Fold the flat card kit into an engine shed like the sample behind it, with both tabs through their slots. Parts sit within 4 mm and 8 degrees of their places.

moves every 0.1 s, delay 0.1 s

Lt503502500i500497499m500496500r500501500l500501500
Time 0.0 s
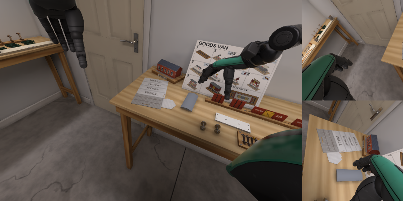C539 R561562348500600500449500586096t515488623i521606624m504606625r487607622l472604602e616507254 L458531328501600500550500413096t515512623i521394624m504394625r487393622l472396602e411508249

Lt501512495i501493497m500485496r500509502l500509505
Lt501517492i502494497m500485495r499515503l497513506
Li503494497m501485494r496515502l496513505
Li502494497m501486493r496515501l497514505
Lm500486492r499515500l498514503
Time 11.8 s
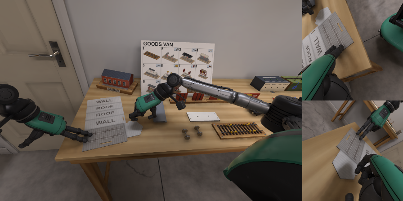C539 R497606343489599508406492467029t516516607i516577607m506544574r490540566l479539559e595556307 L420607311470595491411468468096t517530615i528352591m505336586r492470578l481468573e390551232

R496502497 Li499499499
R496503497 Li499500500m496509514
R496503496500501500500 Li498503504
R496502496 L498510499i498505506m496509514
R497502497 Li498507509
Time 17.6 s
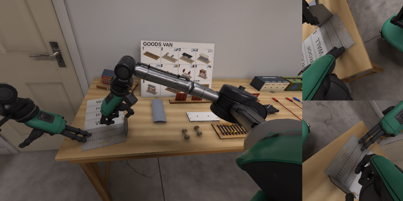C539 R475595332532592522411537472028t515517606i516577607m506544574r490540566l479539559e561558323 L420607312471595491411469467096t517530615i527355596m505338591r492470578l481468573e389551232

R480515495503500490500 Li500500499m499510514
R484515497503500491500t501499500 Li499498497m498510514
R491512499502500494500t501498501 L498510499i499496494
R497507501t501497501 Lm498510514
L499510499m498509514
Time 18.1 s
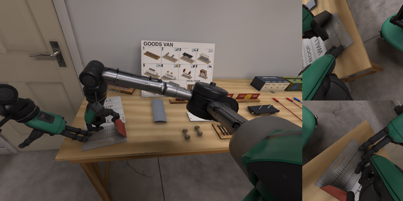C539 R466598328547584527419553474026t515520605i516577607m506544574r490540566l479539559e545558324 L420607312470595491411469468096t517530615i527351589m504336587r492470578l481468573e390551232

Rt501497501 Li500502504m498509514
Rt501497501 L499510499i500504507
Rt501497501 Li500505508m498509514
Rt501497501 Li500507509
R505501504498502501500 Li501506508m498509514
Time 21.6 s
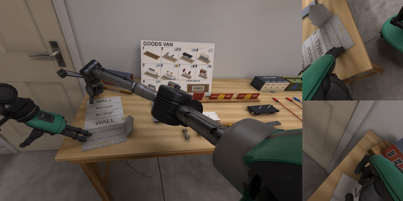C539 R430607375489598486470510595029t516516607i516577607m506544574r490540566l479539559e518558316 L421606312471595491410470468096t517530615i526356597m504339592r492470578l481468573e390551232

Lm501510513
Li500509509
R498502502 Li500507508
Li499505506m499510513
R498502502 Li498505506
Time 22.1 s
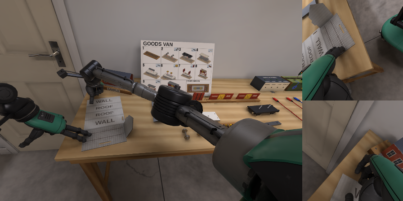C539 R430607375489598486470510595029t516516607i516577607m506544574r490540566l479539559e517558316 L421606312471595491410470468096t517530615i528357597m505339592r492470578l481468573e390551232

Lm498510513
R499501501 Li497506507m497510513
Li498506506
R499503501 Li498504504
R498505501 Li499502501m499510513
R498506501 Li500503503
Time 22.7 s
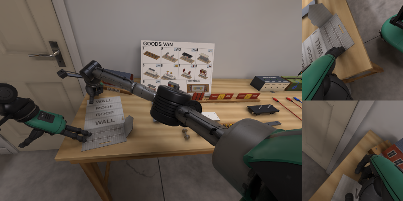C539 R429608375489598486470510595029t516516607i516577607m506544574r490540566l479539559e517558316 L421606312471595491410469468096t517530615i526356596m504339591r492470578l481468573e390551232

R499505502 Li501504504m500510513
R499505501 Li501506507m501510514
R499504501 Lm501510513
R499504501 Li501505506
R499504501
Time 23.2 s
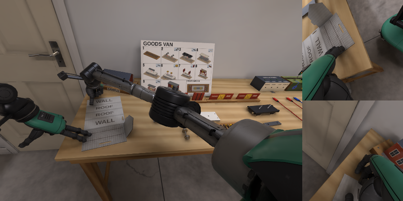C539 R429609376489598486470510595029t516516607i516577607m506544574r490540566l479539559e516559315 L421607312471595491410469468096t517530615i527355595m505338590r492470578l481468573e390551232

R499504500 Li500504505m499510513
R500504500 Li499504505m498510513
R500504501 Li498504506
R500505501i500500501 Li498506507m497510513
R500501501 Li498507508
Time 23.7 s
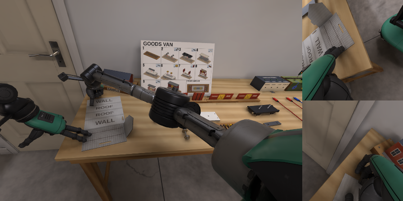C539 R429610376489598487470509595029t516516607i516577607m506544574r490540566l479539559e516559315 L420607312471595491410469468096t517530615i527355595m504338590r492470578l481468573e390551232

hold
R499501501 Li499506507m499509512
Li500505505m500508511
Li501503504
Li502502502m501507510
R500502500
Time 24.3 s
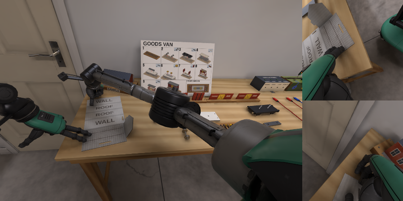C539 R429610375489598487470510595029t516516607i516577607m506544574r490540566l479539559e516559315 L420607312471595491410469468096t517530615i527355595m504338589r492470578l481468573e390551232

R500502499 Li502497496
R501503498 Li502496494
R501503498 Lm499508512
R501502498 Li500496494m499509513
R501502498i499500501 L499510498m498510514
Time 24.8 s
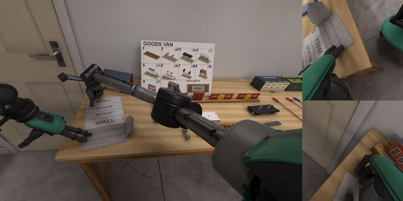C539 R430610374489598487470509595029t516516607i516578607m506544574r490540566l479539559e518560316 L420607312470595490411469468096t517530615i528352591m505336587r492470578l481468573e390551232

R501502499 Li499497495m497509514
R501502499 Li498501502
R501503499 L499510499i499504506m497509514
R501503499 Li500505507
Li500507509m498509514
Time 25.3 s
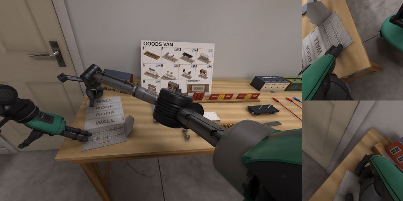C539 R430610373488598487470509595029t516516607i516578608m506544574r490540566l479539559e519560316 L420607312470595491411469468096t517530615i527350589m504336586r492470578l481468573e390551232

R501503500 Li501510512m498509514
R501503499i500499500 L499511499i501510512m499509514
R501503499 Li501510512m499509514
R501503499 Li500510511m499510514
Li500510511m499510514
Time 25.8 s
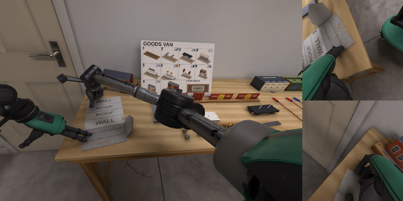C539 R430610372489598487470509595029t516516607i516578608m506544574r490540566l479539559e520561316 L421607312471595491410470467096t517530615i528354594m504338589r492470578l481468573e390552232

R501503499i500498500 Li499510511m499510514
R501503499i500497500 L497511498i499511511
R501503499 Li498511511
R501503498 Lm498510514
R499502501i500495500 L496512498i497510510
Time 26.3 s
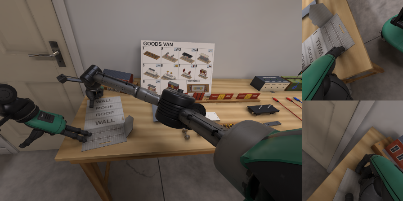C539 R431610372488598487470509595030t516516607i516580608m506544574r490540566l479539559e521561317 L421607312472595491410470468096t517530615i527356596m505339591r492470578l481468573e390552232

Ri500494500
Ri500494500 Li497508509m498510513
Ri500494499 Li498508508m498510513
Li498507508
hold
R500501499501500499500i501494499 Li499507507m499510513
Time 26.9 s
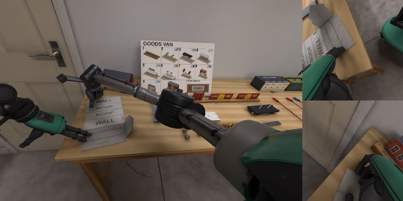C539 R430610372489598487470509595030t516516607i516579608m506544574r490540566l479539559e520561316 L421607312472596491410470468096t517530615i526356597m504339592r492470578l481468573e390552232

R500498498502500500500i501493499 L496512498i500503503
R501495497504500500500i501493498 L496511498i500501501m500510513
R501492495505500500500 Li500503502
R501491493506500500500i501492498 Li499503503
R501491492506500501500i501491497 Li498505505m498510513
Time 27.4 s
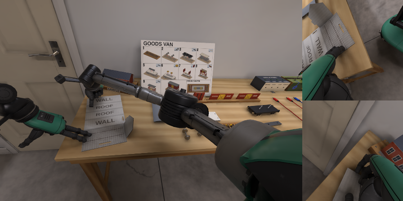C539 R431607371489599493470503595031t516516607i516581608m506544574r490540566l479539559e523561317 L421607312471595491410470468096t517530615i528355594m505338590r492470578l481468573e390551231

R502492490506500501500i501489497 Li497506508m496510514
R502493488506500500500i501488497 Li497505507
R502495488505500500500i502486496 Li496505507m494510514
R501496487i502485496 Li495508509m493510514
R502498486i502484496 Li495504505m492510514
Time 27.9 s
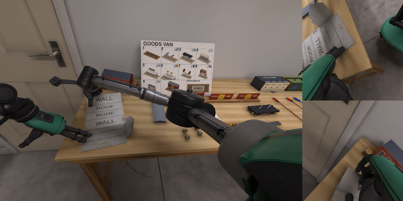C539 R432602368487599504471492595031t516516607i515581608m506544574r490540566l479539559e529562319 L421607311471595491410470469096t517530615i527355596m505338590r492470578l481468573e390551232

R502499485i502486497 Li496500500
R502503484498499499500 L496511499i497497495m494510513
R502506484 Li499496494m496510513
R502508486i499498503 Li502496494m498510513
R502509489498500499500i499502504 Li505496495m500510514
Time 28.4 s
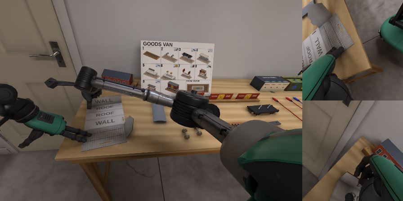C539 R434599361487599504470492595023t516516607i518566602m506544574r490540566l479539559e532563320 L420607311470595491410469469096t517530615i524354594m502338589r492470578l481468573e390551232

R501508493i498505505 Li506497495m501510514
R500508497i498508506 L497510500i506497495m501510514
Ri497511507 Li501503503m501510514
Ri497513507 L498511500i497505507m500510514
Ri496515507 Li496506508m499510514
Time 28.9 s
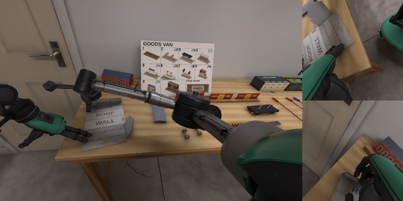C539 R435600358486599504470492595024t516516607i518567604m506544574r490540566l479539559e533565320 L420607312470595491411468468096t517530615i531352590m505337587r492470578l481468573e390551232

Ri496515506 Li494507509m498510514
Ri496515506 L497512500i492507509m497510514
Ri497514506 Li492508509
Ri497512506 Li492509510
Li493510511m500510514
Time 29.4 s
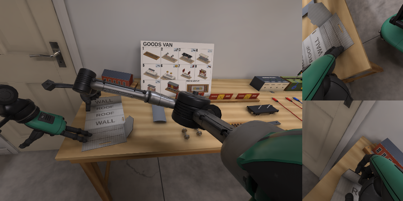C539 R434598358486599505470491595030t516516607i516580606m506544574r490540566l479539559e533564321 L421607312471595491410469468096t517530615i526354594m503338589r492470578l481468573e389552233

Li495510511m502510514
Ri498501505 Li497510511m503510513
Ri499496504 Li499510510m505510513
Ri500490503 Li500509510m505510513
Ri500485501 Li500509509m505510513
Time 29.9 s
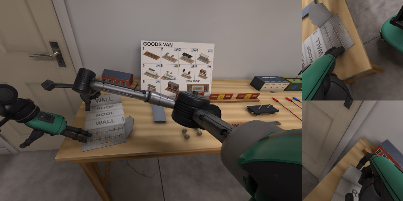C539 R434598358485599506470489595037t516516607i514594610m506544574r490540566l479539559e533564320 L421607312471595491410470468096t517530615i527355596m505339590r492470578l481468573e390552232

Ri501481500 Li499509510
R502515500497501498500t500504500i501483499 Li498508509m502510513
R502516501499501498500t500505499i501487499 L495512499i496508509m500510513
R500516503502501499500t500505500i500495501 Li495506507m498510513
R499514506504501500500i500497503e502502500 Li494504505m497510513
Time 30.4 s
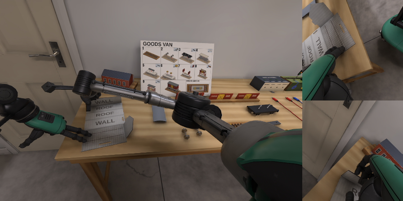C539 R434599358486599508470488595023t516520606i517572604m506544574r490540566l479539559e533565320 L421607312471595491410470467096t517530615i528355596m506339591r492470578l481468573e389552233

R499513506505501500500i500498504e502502500 Li493502502m496510512
R499513506506501501500t501501500i500499504e503504499 Li494499499
R499513506507500501500t501503500i500499505 Li496496494m498509512
R499513507506500501500t500504500i499500505 Li498496494m499506509
R498512507505500501500t500505500i499500505 Li500496494m501505508
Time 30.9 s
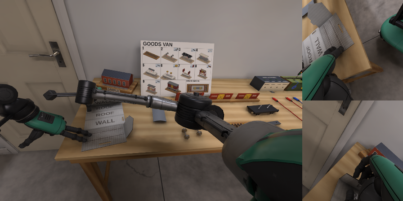C539 R434600360482596522472474592014t517524607i519562602m506544574r490540566l479539559e535566320 L420607312470595491410469469096t517530615i524353592m503338588r492470578l481468573e389552233

R498511507505500500500t501505500i499501506 Li504497494m502505509
R498511507505500500500t501505500i499501506 L498511501i506498496m502506510
R498511507504500500500t500504499i499501506 Li508500499m501509514
R498511506502500500500t500504500i499502507 L500511500m499509514
R498510506501500499500t500504500i499502507 Li505501500m497509514
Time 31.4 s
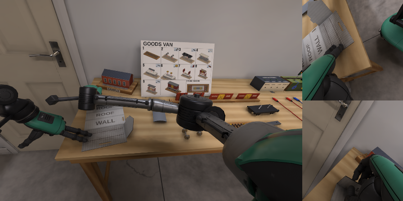C539 R434600363479593531473464589003t518531606i520556601m506544574r490540566l479539559e537567320 L420607312470595491411469467096t517530615i530350588m507336585r492470578l481468573e390552232

R498510506501500499500t500504500i499502507 Li500501501m495509514
R498511505500501498500t500504500i499502507 Li496501502m493509514
R499511503500501497500t500504500i499502507 Li492500501m493510514
R499511502500501496500t500504500i499502507 Li490500500m493510514
R499508502502501497500t500504500i499502507 Li490502502
